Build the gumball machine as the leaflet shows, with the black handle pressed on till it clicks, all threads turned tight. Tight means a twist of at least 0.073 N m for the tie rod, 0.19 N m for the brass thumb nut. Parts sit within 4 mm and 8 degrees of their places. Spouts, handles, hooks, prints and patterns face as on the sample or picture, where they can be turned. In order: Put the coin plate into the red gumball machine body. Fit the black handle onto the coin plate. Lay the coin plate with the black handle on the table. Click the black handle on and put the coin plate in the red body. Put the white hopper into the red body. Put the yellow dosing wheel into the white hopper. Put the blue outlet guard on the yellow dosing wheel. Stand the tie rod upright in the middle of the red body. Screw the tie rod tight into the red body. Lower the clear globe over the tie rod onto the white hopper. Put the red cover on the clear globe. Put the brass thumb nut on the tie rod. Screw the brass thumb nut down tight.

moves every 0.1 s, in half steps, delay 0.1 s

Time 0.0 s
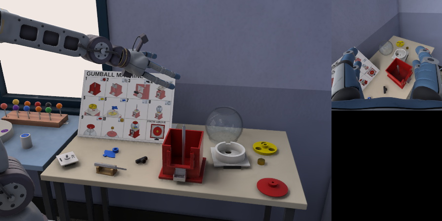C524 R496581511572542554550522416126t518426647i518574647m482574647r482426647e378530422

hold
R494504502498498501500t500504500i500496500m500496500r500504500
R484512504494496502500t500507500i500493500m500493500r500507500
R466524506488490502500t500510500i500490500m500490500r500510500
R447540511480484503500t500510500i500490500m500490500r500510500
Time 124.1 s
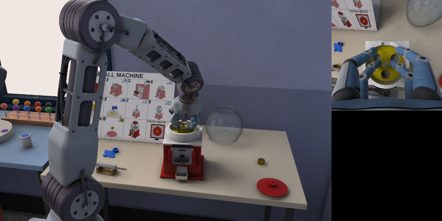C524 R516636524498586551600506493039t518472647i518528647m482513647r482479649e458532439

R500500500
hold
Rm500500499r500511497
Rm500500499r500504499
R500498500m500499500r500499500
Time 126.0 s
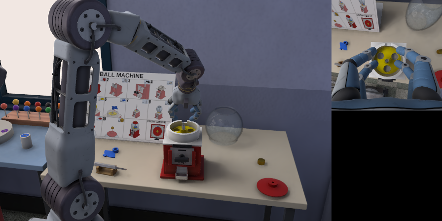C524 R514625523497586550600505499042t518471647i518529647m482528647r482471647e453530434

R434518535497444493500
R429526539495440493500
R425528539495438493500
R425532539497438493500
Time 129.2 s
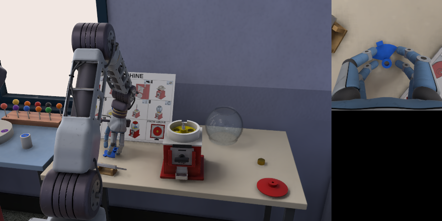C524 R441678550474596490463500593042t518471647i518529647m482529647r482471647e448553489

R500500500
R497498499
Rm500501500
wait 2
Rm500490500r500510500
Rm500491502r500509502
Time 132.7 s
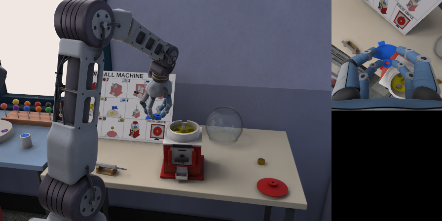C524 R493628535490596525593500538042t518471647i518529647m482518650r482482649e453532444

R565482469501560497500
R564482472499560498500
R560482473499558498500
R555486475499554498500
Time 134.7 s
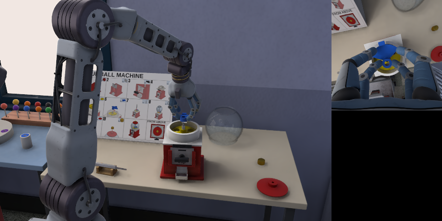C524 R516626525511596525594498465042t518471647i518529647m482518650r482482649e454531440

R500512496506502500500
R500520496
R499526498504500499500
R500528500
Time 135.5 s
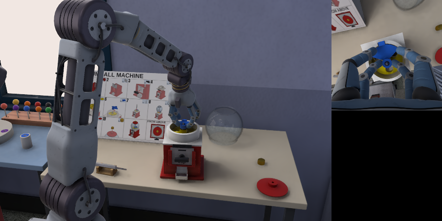C524 R516634524511595529594499465042t518471647i518529647m482518650r482482649e455532441

hold
hold
Rm500490497r500510497
R500498500m500496499r500503499
Rm500501500r500499500
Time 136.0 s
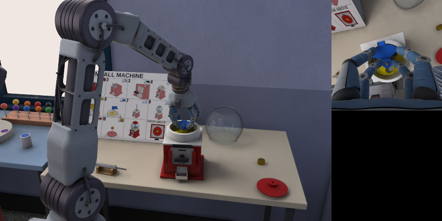C524 R516634524511595529594499465042t518471647i518529647m482519650r482482649e455532441

Rt500499500i500501500
Rt500498500i500502500m500501500
Rm500501500r500499500
Rt500498500i500502500m500501500
Rt500499500i500501500
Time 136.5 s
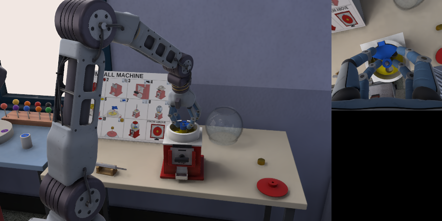C524 R516634524511595529594499465045t518469647i518531647m482521650r482480650e455532441

Rt500501500i500499500m500500499r500500499
R499492498t500504500i500496500m500499498r500500498
R499480498t500505500i500495500m500501498r500498498
R492462495501502502500t500505500m500502498r500497498
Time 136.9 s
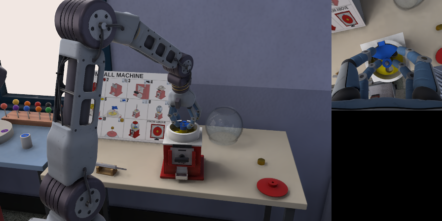C524 R516633524511595529594499465042t518471647i518529647m482520649r482480648e454531440

R482444492502506506500i500496500m500503499r500496499
R462450489504514516500t500503500m500504499
R438482489504526528500m500503499
R417514490503534537500t500501500
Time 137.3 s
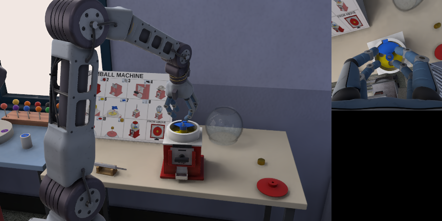C524 R510624522507595530591507459033t518476647i518525647m482523647r482476647e449530435

R405530491501538542500
R402536490498542546500
R403538491495542549500m500499500
R407540492493542550500
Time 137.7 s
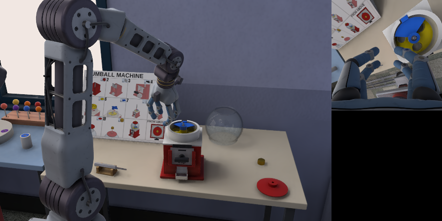C524 R491630520487594531570531436032t518476647i518524647m482525646r482476647e447530433

R410542493488540549500
R414542492484540549500
R416542493481538547500
R421542493479538546500
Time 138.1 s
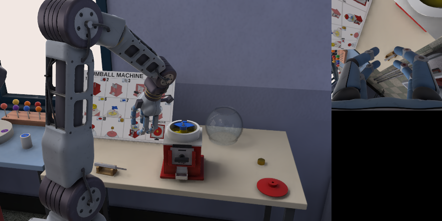C524 R472638518464588529535542417032t518476647i518524647m482524646r482476647e449530436

R423544494476536545500
R426546496472534545500
R428544495470534545500
R434544495469534543500
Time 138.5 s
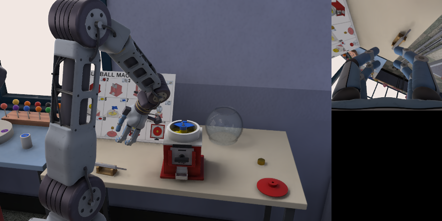C524 R455647517444579526500531405032t518476647i518524647m482524646r482476647e454532445

R438542493470530539500
R447540496472526534500
R456540495474522529500
R471538496482514520500
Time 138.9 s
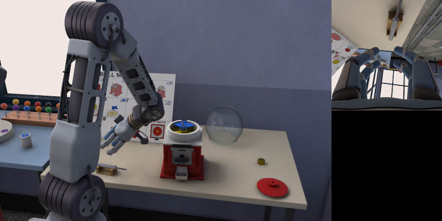C524 R443655516430567524475508404032t518476647i518524647m482524646r482476647e459536456

R484536497491506510500
R496526500
R500514500
hold
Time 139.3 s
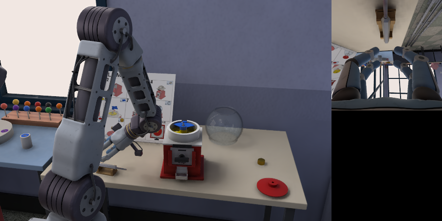C524 R440661516427564523470500405032t518476647i518524647m482524646r482476647e462539461

R500500500
hold
R500506500
R500520500500502500500
R500534500
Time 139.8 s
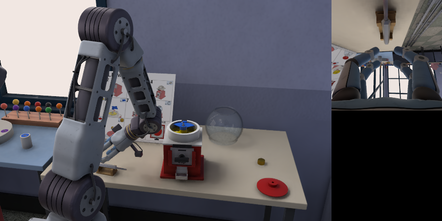C524 R440662516427564523470500404032t518476647i518524647m482524646r482476647e462539461

R500544500
R500542500
R500534500
R499520498
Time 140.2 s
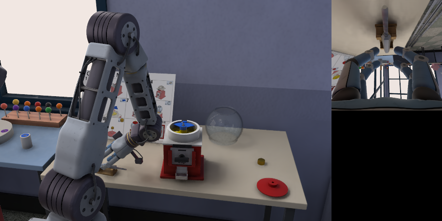C524 R440669516427564523469500405032t518476647i518524647m482524646r482476647e466543468

R500510500
R500502500
hold
hold
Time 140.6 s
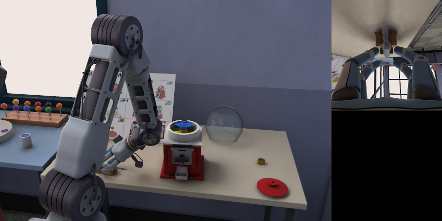C524 R440672516427564523469500405032t518476647i518524647m482524646r482476647e468545470

Rt500514500i500488500
Ri500487499
Ri500487498
Rt500506499i500486496
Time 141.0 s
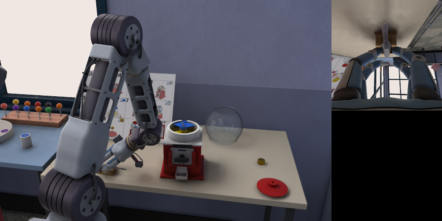C524 R440672516427564523469500405015t518486647i518517647m482524646r482476647e467545470

Rt501507498i500484495
Rt501510497
Rt501513495
Rt500516494
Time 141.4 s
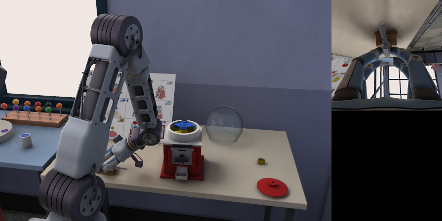C524 R440672515427564523469500405010t519487648i518513647m482524646r482476647e467545470

Rt499518492
Rt499519491i500486494
hold
hold
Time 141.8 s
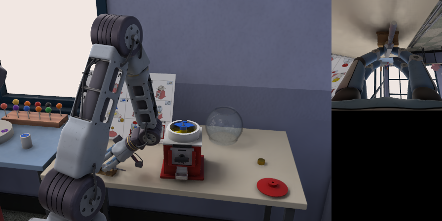C524 R440672516427564523469500405009t519491647i518516648m482524646r482476647e467545470

hold
R500498500
R500486500
R502470499
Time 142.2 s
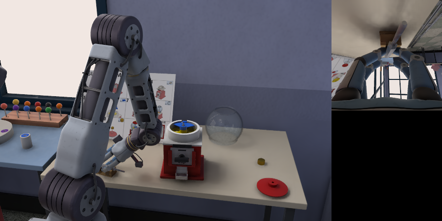C524 R440672516427564523469500405009t518493646i518518648m482524646r482476647e467544469

R509450501504498494500
R518438502510494486500
R533438503515486473500
R546444504522480462500
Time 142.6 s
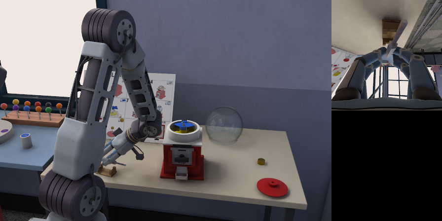C524 R442662516430568524472506404009t518494646i518519648m482524646r482476647e460537457

R558444506526478456500
R562442507529476451500
R566440505527474447500
R566438505525474446500
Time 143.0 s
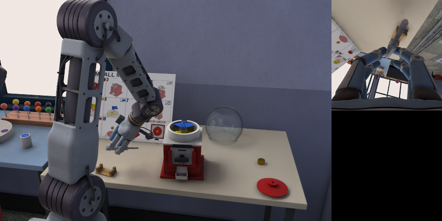C524 R453652517447580528490527404009t518494646i518519648m482524646r482476647e453532445

R568438505522476445500
R570440504520476445500
R573440502520476444500
R578442503517476442500
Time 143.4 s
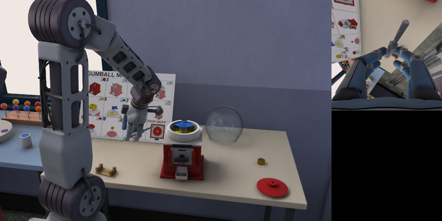C524 R470639518478591536524541412009t518494646i518519648m482524646r482476647e442529427

R579444500513474442500
R581448500510474441500
R585452498506474442500
R587454498504476441500
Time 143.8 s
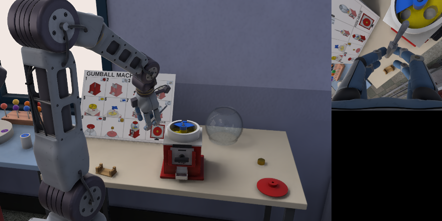C524 R487627518508590544555533423009t518494646i518519648m482524646r482476647e437529419

R588458497502476442500
R583460495499476447500
R573470494498480454500
R558480495497486465500
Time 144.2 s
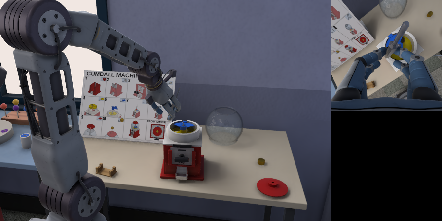C524 R505619518533581548575508435009t518494646i518519648m482524646r482476647e435529417

R535500497498492477500
R516518498498496490500
R504518499
R502508499
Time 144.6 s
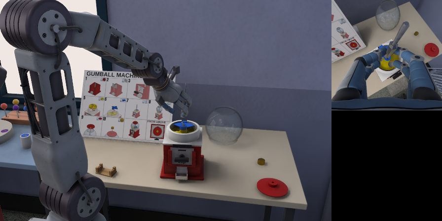C524 R511619518541577549579497439009t518494646i518519648m482524646r482476647e436529418

hold
hold
R500502500499500498500
R498504501499500496500
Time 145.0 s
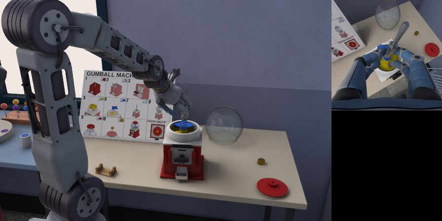C524 R512620518541577549579497439009t518494646i518519648m482524646r482476647e436529419

R498506501497500493500
R499506503495500491500
R499508503495500491500
R499506503495500493500
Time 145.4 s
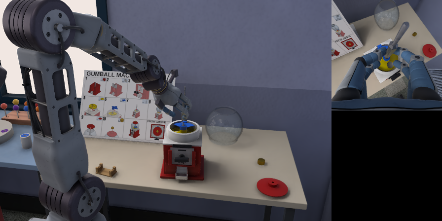C524 R511621518545576547579491439009t518494646i518519648m482524646r482476647e437529419

R498504501496500495500
R499504503496500495500
hold
hold
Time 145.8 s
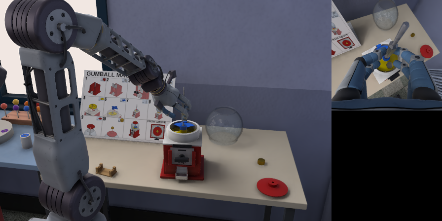C524 R511622519548575545578486439009t518494646i518519648m482524646r482476647e438529420

hold
hold
R499504498501500502500
R499508498
R499510498
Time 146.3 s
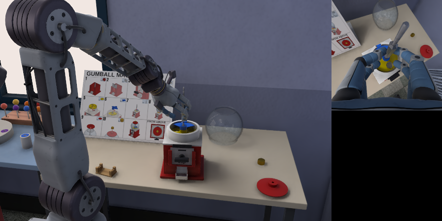C524 R511623518547576545578487439009t518494646i518519648m482524646r482476647e438529421

R500508500
R500508500
R500506500
hold
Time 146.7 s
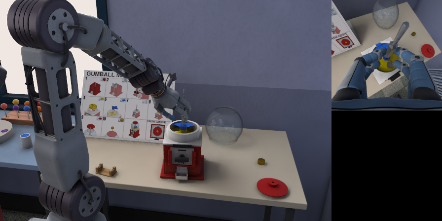C524 R511625518547576545578487439009t518494646i518519648m482524646r482476647e438529421

R500500500
hold
hold
R500502500
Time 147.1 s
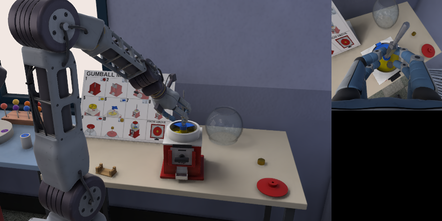C524 R511625518547576545578487439009t518494646i518519648m482524646r482476647e438529422

R500504500
R500504500
R499504498
hold
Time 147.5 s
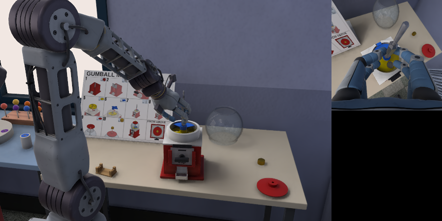C524 R511626518547575545579487439009t518494645i518519648m482524646r482476647e439529422

hold
Rt500497501i500485495
R502502499t500499500i500495499
Ri500501500
R500500500m500501500r500499500
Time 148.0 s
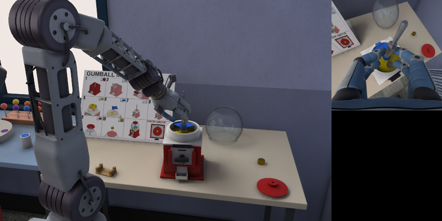C524 R512626518548575545578487439011t518491646i518518648m482524646r482476647e439529422

R500498500496502506500t500501499i500502500m500502500r500498500
R502496499492504512500i500501500
R502492499485508518500t500498500i500503500m500504500r500496500
R502488499479510525500t500491500i500505499m500507500r500494500
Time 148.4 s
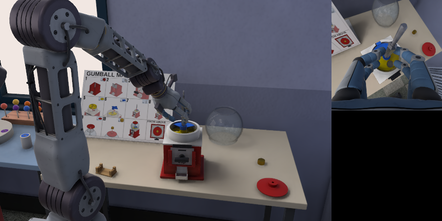C524 R511625518544579542578489438014t518491646i518521648m482525647r482474647e439529423

R503484501476510532500t500484500m500507500r500494500
R503482503471508536500t500485500i500502499m500504500r500497500
R506480500467494538500t500493500m500501500
R510482498466474536500m500499500r500502499
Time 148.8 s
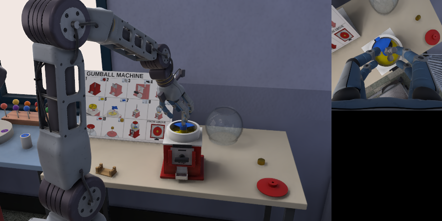C524 R511622518527593523576494435034t518475646i518525647m482532647r482469647e446529432

R513484495466448530500m500498500
R516488496468426523500m500497500r500503500
R518492496473414514500m500497500r500503500
R516494498481410507500m500497500r500503500
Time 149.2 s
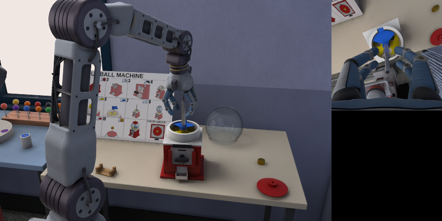C524 R513619516505600508593498464033t518475646i518524647m482530647r482471646e453531440

R515498501490408502500m500497500r500503500
R516500503496406500500m500497500r500503500
R514500503500404500500m500497500r500503500
R513500506500404500500m500497500
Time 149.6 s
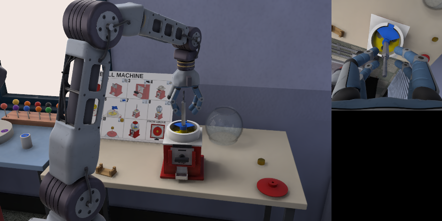C524 R516619516500600500596500527033t518475646i518524647m482527647r482474647e458533446

R512500508500404500500
R511500511500404500500
R509500512500404500500
R505500513500404500500
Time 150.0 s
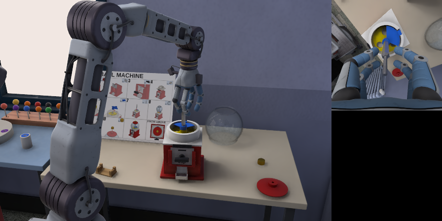C524 R519619518500600500551500586033t518475646i518524647m482524647r482476646e460534448

R503500514500404500500
R501500515500404500500
R499502515500404500500
R497500514500404500500
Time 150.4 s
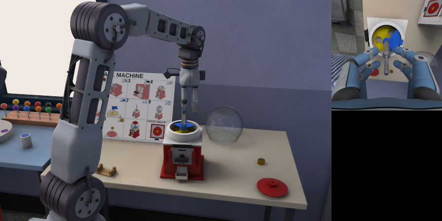C524 R519619521500600500486500599033t518475646i518524647m482524647r482476646e461535450

R494500513500404500500
R492500514500404500500
R490500512500404500500
R488500509500406500500
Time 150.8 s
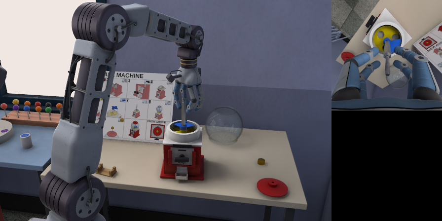C524 R518619524500600500427500569033t518475646i518524647m482524647r482476646e461535451

R487500505500406500500
R486500503498404501500
R485500501498404501500
R485500501501404502500
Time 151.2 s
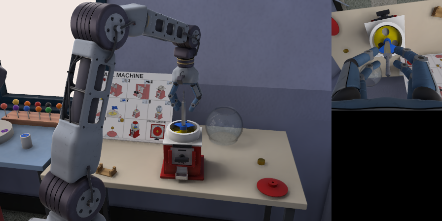C524 R516619525500600500401500517033t518475646i518524647m482524647r482476646e461535451

R484498497501404502500
R486500497500408500500
R489500493500424500500
R493502494500444500500
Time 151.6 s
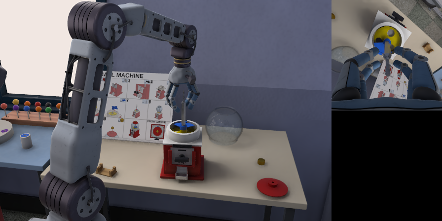C524 R512619524500600500416500446033t518475646i518524647m482524647r482476646e459534450

R497500497500468500500
hold
hold
hold
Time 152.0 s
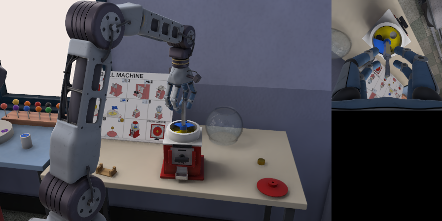C524 R512619524500600500428500431033t518475646i518524647m482524647r482476646e458534449

R500500500500502500500t500503500i500495499m500497500r500503500
Rt500506500i500492499m500493500r500507500
R500500500500504500500t500509500i500489499m500490500r500510500
R498498501500504500500t500509500i500495500m500495500r500505500
R498498501500504500500t500504500i500495500m500495500r500505500
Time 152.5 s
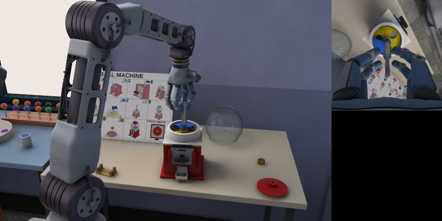C524 R512619524500600500427500432021t518481646i518518646m482518647r482481647e458534449

R500500500500506500500t500499500i500499500m500499500r500501500
R503500501500524500500t500508496i500485494m500485494r500515494
R506500504500546500500t500521489i500469483m500469483r500531483
R511500507500576500500t500524488i500466480m500467481r500532481
